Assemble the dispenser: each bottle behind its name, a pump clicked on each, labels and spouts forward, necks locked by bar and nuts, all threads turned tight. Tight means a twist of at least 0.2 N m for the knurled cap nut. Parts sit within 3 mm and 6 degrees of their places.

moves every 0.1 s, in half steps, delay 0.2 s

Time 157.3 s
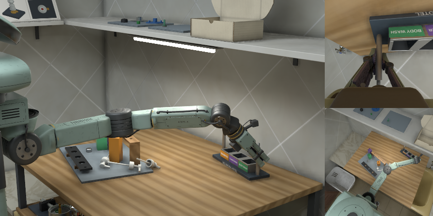C515 R587665676565573519470501595012e457629673

R461500467503510501500
R452500458503512501500
R450500452502512504500
R454500451503512501500
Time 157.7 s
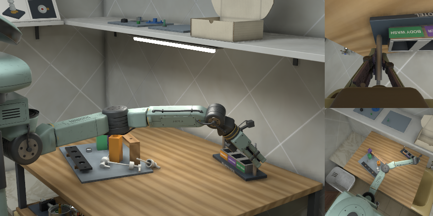C515 R582665673567573515476501597013e453628679

R451500445502514504500
R449498442503514503500
R450496439502514504500e476488524
R449494435502514504500e480484518
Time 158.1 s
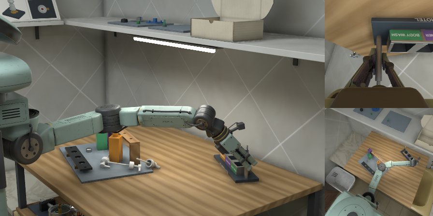C515 R573666668568572511483501599013e446628688

R451492435501514502500
R452490434501514502500
R452490434497516503500
R452488432498516501500
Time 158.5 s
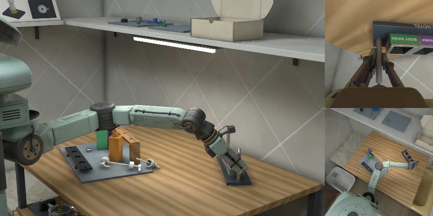C515 R564666660569572507491500600014e440628693

R451488435500514500500
R451486435500514500500
R451486436498516501500e483488512
R452486438497514499500
